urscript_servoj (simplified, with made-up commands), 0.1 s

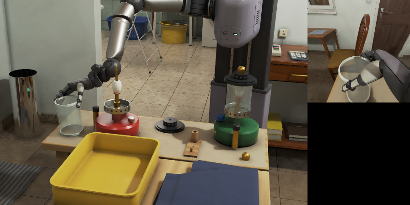R joints 103 47 30 79 32 51 7, 615 -426 121, 74 -4 -67, -4 -100 1, 81, tips 12 -9 104, 18 89 104, 3 87 105, -11 85 103. Torso joints 823. Base. Camera 1799 522 720, -83 -42 -37, -46 89 2
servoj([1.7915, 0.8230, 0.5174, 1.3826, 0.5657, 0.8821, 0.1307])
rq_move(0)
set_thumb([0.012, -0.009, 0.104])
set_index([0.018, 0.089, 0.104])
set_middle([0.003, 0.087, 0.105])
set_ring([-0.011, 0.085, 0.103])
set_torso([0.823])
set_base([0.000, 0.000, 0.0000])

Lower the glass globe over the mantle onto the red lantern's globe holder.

servoj([1.9848, 0.8872, 0.4837, 1.5268, 0.6113, 0.9206, 0.0065])
rq_move(40)
set_thumb([0.012, 0.005, 0.107])
set_index([0.018, 0.081, 0.106])
set_middle([0.004, 0.081, 0.106])
set_ring([-0.010, 0.083, 0.103])
set_base([0.000, 0.000, 0.0001])
